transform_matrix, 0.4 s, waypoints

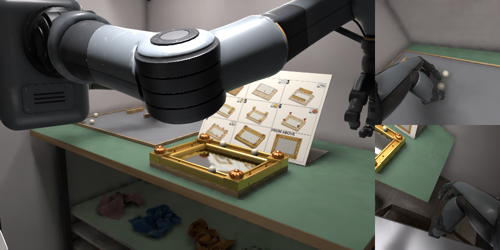R 455 -524 228, -43 -3 -90, 90 8 -43, 28, tips 17 16 108, 27 77 109, 6 44 74, -13 40 66. L 673 541 33, 25 -24 -94, -48 -88 9, 15, tips 16 -24 123, 25 -68 125, 6 -43 75, -13 -40 66. Base. Camera -112 -860 393, 53 81 -25, 84 -55 1
right matrix: -0.082 0.899 -0.430 0.455 0.997 0.076 -0.032 -0.524 0.003 -0.431 -0.902 0.228; gripper: 0.028; thumb: 0.017 0.016 0.108; index: 0.027 0.077 0.109; middle: 0.006 0.044 0.074; ring: -0.013 0.040 0.066
left matrix: 0.843 -0.475 0.251 0.673 -0.423 -0.875 -0.235 0.541 0.331 0.092 -0.939 0.033; gripper: 0.015; thumb: 0.016 -0.024 0.123; index: 0.025 -0.068 0.125; middle: 0.006 -0.043 0.075; ring: -0.013 -0.040 0.066
base: 0.000 0.000 0.000

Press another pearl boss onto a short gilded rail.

right thumb: 0.018 0.015 0.107; ring: -0.013 0.040 0.067
left matrix: 0.843 -0.475 0.253 0.673 -0.423 -0.875 -0.234 0.541 0.332 0.090 -0.939 0.025; gripper: 0.016
